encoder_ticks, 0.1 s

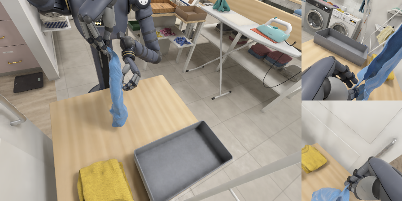R joints 129 12 -105 78 94 -112 131, 564 -95 1166, 17 5 -98, 28 -96 0, 0, tips 14 49 123, 22 51 126, 4 48 125, -13 47 122, -28 49 110. L joints 27 14 -50 127 -11 -81 112, 511 -31 942, 48 -72 -50, -83 -56 0, 6, tips 15 -35 124, 21 -57 126, 4 -56 125, -13 -57 121, -28 -59 109. Torso joints 628. Base. Camera 929 -160 1389, -52 36 -77, 44 89 12
3512,2183,852,2934,3116,777,3540,0,14,49,123,22,51,126,4,48,125,-13,47,122,-28,49,110,2360,2208,1482,3491,1921,1126,3322,6,15,-35,124,21,-57,126,4,-56,125,-13,-57,121,-28,-59,109,628,0,0,2048

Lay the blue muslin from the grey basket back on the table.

3512,2183,852,2934,3117,776,3541,0,21,83,100,19,26,113,5,36,119,-13,48,122,-28,49,110,2360,2208,1482,3491,1921,1126,3322,0,15,-39,124,21,-52,125,4,-51,125,-13,-52,121,-28,-54,109,628,0,0,2048
